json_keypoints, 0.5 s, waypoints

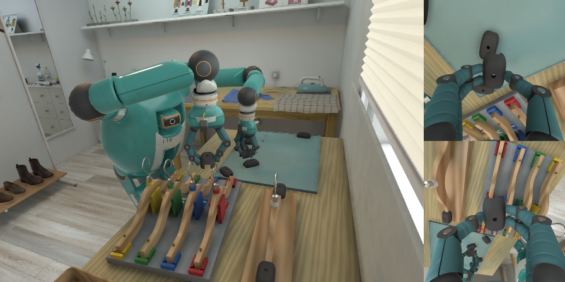R 550 -297 253, -4 -1 -100, -82 -57 4, 32, tips 0 -24 145, 12 25 146, -12 25 146. L 480 68 90, -3 2 -100, 93 -38 -3, 32, tips 0 24 144, 12 -25 146, -12 -25 146. Base. Camera 917 -783 563, -53 75 -40, 83 56 -7
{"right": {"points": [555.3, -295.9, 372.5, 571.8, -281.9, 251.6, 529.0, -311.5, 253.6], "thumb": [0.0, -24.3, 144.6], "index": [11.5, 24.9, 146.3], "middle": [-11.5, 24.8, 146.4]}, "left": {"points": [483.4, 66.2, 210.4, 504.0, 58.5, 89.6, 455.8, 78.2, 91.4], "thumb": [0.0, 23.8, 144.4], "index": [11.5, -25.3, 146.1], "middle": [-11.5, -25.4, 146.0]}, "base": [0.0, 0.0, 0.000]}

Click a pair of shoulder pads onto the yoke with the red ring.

{"right": {"points": [594.1, -395.4, 253.3, 606.3, -389.4, 132.6, 571.7, -402.5, 134.2], "thumb": [0.0, 13.2, 124.4], "index": [11.5, -5.7, 133.6], "middle": [-11.5, -7.2, 133.4]}, "left": {"points": [499.5, -71.6, 216.8, 514.7, -70.1, 96.3, 477.8, -76.6, 97.4], "thumb": [0.0, -13.0, 124.4], "index": [11.5, 4.9, 133.6], "middle": [-11.5, 4.8, 133.7]}, "base": [0.0, -0.1, 0.000]}
